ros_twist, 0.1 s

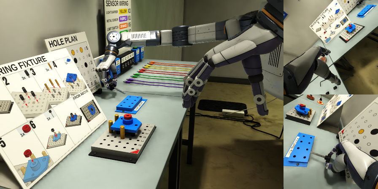R 624 -404 63, -19 16 -97, 66 75 0, 17, tips 15 24 124, 15 68 125, 7 45 63, -10 42 56, -22 41 51. L 398 338 252, 0 0 -100, -87 50 0, 96, tips 15 12 123, 21 -106 124, 4 -106 125, -13 -107 122, -28 -104 102. Base. Camera 574 743 415, -7 -94 -33, -100 8 -1

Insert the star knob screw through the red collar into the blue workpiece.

right_twist: {linear: {x: -0.026, y: 0.171, z: 0.061}, angular: {x: -0.39, y: -0.49, z: 0.00}}
right_gripper: {position: 0.002}
right_thumb: {thumb_x: 0.000, thumb_y: 0.000, thumb_z: 0.000}
right_index: {index_x: 0.000, index_y: 0.000, index_z: 0.000}
right_middle: {middle_x: 0.000, middle_y: -0.002, middle_z: -0.009}
right_ring: {ring_x: 0.004, ring_y: 0.017, ring_z: -0.007}
right_little: {little_x: 0.000, little_y: 0.000, little_z: 0.000}
left_twist: {linear: {x: 0.000, y: 0.000, z: 0.000}, angular: {x: 0.00, y: 0.00, z: 0.00}}
left_gripper: {position: 0.096}
left_thumb: {thumb_x: 0.000, thumb_y: 0.000, thumb_z: 0.000}
left_index: {index_x: 0.000, index_y: 0.000, index_z: 0.000}
left_middle: {middle_x: 0.000, middle_y: 0.000, middle_z: 0.000}
left_ring: {ring_x: 0.000, ring_y: 0.000, ring_z: 0.000}
left_little: {little_x: 0.000, little_y: 0.000, little_z: 0.000}
cmd_vel: {linear: {x: 0.000, y: 0.000}, angular: {z: 0.00}}
